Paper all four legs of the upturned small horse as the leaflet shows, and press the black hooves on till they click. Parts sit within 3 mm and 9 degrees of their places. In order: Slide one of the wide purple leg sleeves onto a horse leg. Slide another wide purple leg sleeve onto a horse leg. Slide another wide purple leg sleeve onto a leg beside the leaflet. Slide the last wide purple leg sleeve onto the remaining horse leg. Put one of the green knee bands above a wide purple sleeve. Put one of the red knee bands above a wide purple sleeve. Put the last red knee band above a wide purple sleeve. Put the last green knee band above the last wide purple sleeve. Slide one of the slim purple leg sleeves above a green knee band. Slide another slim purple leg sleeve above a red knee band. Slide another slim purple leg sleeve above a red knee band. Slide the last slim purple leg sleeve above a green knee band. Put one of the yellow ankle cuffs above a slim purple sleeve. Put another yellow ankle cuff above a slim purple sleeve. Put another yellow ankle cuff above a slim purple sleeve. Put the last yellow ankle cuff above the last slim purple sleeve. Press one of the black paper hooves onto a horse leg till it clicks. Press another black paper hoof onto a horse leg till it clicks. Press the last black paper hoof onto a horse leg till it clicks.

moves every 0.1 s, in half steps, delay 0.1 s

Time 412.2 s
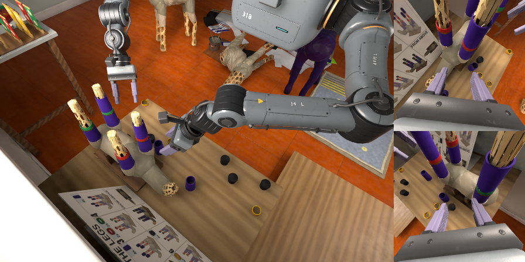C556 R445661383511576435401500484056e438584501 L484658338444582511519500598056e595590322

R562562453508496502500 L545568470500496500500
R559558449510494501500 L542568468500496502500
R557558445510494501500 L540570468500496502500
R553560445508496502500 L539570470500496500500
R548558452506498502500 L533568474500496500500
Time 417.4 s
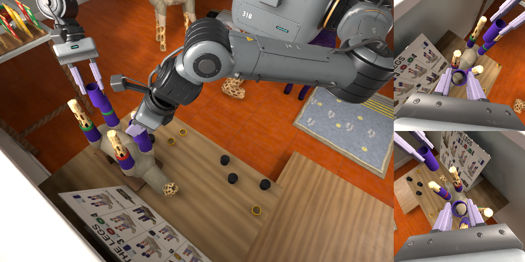C556 R424609359525582448410500456036e438561465 L457609331445582513521499598036e570562334

R419474488502494500500 L418476506
R439488489 L440488505
R462498492 L462498502500500502500
R482504497 L482504497
hold
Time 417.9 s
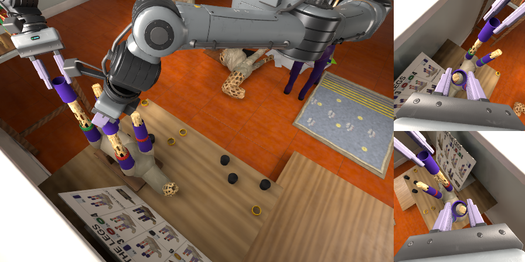C556 R412607357526582449411500454036e443555450 L445607332444582513522500598036e553558351

hold
hold
R500508498 L500506500
R500514498 L500512500
R500524500 L502522498
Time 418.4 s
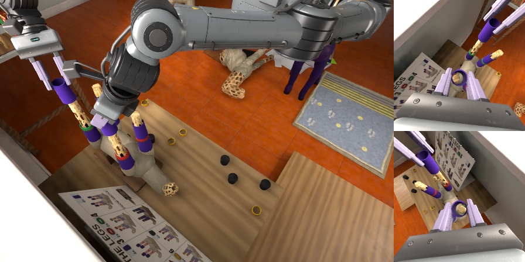C556 R412608357526582449411500455036e443556450 L445608332444582513522500598036e553559350

R500532500 L500534500
R502544500 L500562500
R500554500 L500586500
R500564500498500500500 L502596500
R500570500 L500590500
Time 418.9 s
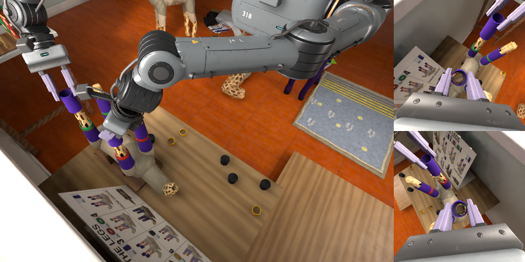C556 R412621357526582449411500455036e440564452 L445627332444582513522500598036e555569346

R500570502 L500566500
R500562500 L500540500
R500548498 L500522498
R500534500 L500514500
R498522500
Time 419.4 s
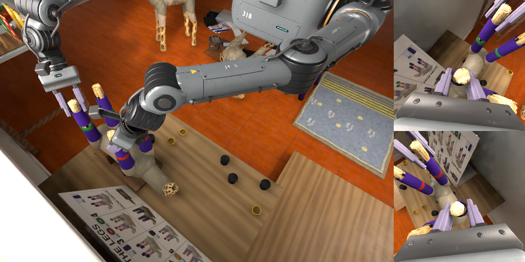C556 R412636357526582449411500455036e439571453 L445638332444582513522500598037e555575345

R498514500500500500514 L500502500500500500514
R500506500
hold
hold
hold
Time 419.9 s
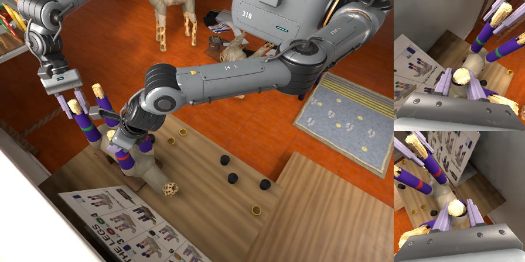C556 R412638357526582449411500455047e439572453 L445638332444582513522500598048e555575345

hold
hold
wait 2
R495500512 L514498497
R487500527500500500503 L532498492500500500503
R480500549 L559506485
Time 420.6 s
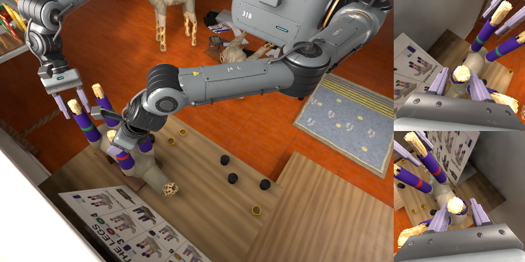C556 R410638360526582449411500455050e438572456 L448638331444582513522500598051e559576341

R477504569 L581512480
R484514583500502500500 L593524477500500500500
R500524586500506500500 L595532479
R524536579500508500500e495516606 L597540479
R545546566500508500500 L597542477500498500500
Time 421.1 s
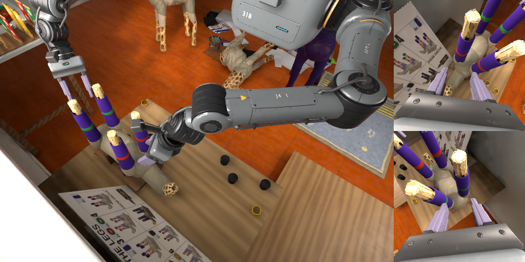C556 R409643381523582448409499458053e435575479 L473645325444582512522501598054e585582324

R562550547500510498500 L595544475
R570550534500512498500 L593544475502498498500
R575550522500512500500 L593546475502498498500
R577550514500512500500 L593546475500498500500
R578548504500512500500 L593546475500496500500
